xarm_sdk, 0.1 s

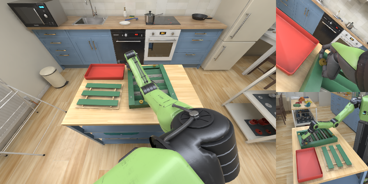R 701 -365 53, 0 0 -100, 87 -50 0, 5, tips 5 32 106, 29 61 108, 7 44 74, -10 41 67. Base. Head -35 52. Camera 111 -43 585, 51 -35 -79, -57 -82 0
arm.set_servo_cartesian([700.9, -365.3, 52.6, 179.9, 0.0, 60.3])
arm.set_gripper_position(47)
arm.move_thumb(5.4, 32.4, 105.7)
arm.move_index(29.3, 61.0, 107.6)
arm.move_middle(6.5, 44.3, 74.4)
arm.move_ring(-10.0, 41.0, 66.5)
base.move(0.0, 0.0, 0.0)
head.move(-34.9, 51.9)

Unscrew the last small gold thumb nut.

arm.set_servo_cartesian([701.4, -365.4, 52.1, 180.0, 0.0, 60.3])
arm.set_gripper_position(95)
arm.move_thumb(4.5, 28.6, 105.8)
arm.move_index(30.6, 65.8, 107.6)
arm.move_middle(6.5, 44.4, 74.4)
arm.move_ring(-9.9, 41.0, 65.8)
head.move(-34.8, 51.9)
